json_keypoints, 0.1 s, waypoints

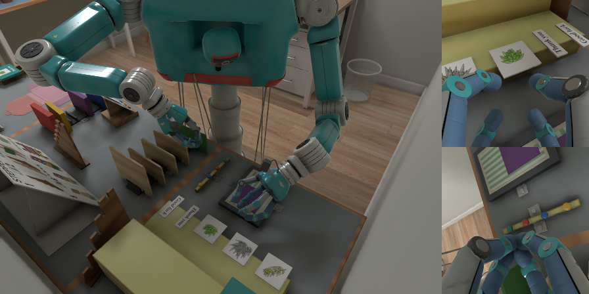R 354 -18 141, -3 60 -80, -18 -79 -59, 0, tips 0 -6 123, 8 0 124, 0 6 123, -8 0 124. L 506 128 74, 53 -73 -43, -39 -66 64, 40, tips 0 27 123, 27 0 123, 0 -27 123, -26 0 123. Camera 941 171 691, -71 -15 -68, -17 98 -3
{"right": {"points": [357.1, -90.1, 236.4, 355.6, -9.9, 146.6, 352.0, -25.6, 134.8], "thumb": [0.0, -6.4, 123.1], "index": [7.9, 0.0, 124.1], "middle": [0.0, 6.0, 122.9], "ring": [-8.0, 0.0, 123.9]}, "left": {"points": [442.6, 215.8, 125.9, 494.0, 108.3, 92.8, 517.7, 148.0, 54.7], "thumb": [0.0, 26.7, 123.3], "index": [26.8, 0.0, 123.3], "middle": [0.0, -26.6, 123.2], "ring": [-26.5, 0.0, 123.0]}}

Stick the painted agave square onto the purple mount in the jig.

{"right": {"points": [357.5, -90.5, 236.0, 355.3, -9.8, 146.7, 351.8, -25.5, 134.8], "thumb": [0.0, -1.2, 121.3], "index": [1.9, 0.0, 120.1], "middle": [0.0, 2.0, 119.9], "ring": [-1.1, 0.0, 120.3]}, "left": {"points": [442.4, 215.7, 125.7, 493.8, 108.2, 92.6, 517.4, 147.9, 54.6], "thumb": [0.0, 26.8, 123.3], "index": [26.9, 0.0, 123.3], "middle": [0.0, -26.7, 123.2], "ring": [-26.6, 0.0, 122.9]}}
